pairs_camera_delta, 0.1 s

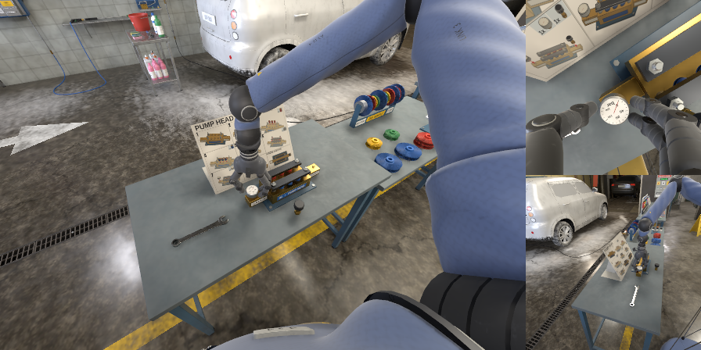R -44 57 786, 0 69 73, 100 6 -6, 52, tips 0 -38 176, 15 37 178, -15 37 178. Base. Head -15 46. Camera 696, 0 -69 -72

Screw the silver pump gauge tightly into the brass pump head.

position x=+1 y=+1 z=+0 rotation rx=-0.1 ry=-17.3 rz=-18.1 grip=+1 thumb thumb_x=+0 thumb_y=+0 thumb_z=+0 index index_x=+0 index_y=+0 index_z=+0 middle middle_x=+0 middle_y=+0 middle_z=+0 | base forward=+0 left=+0 turn_left=+0.0
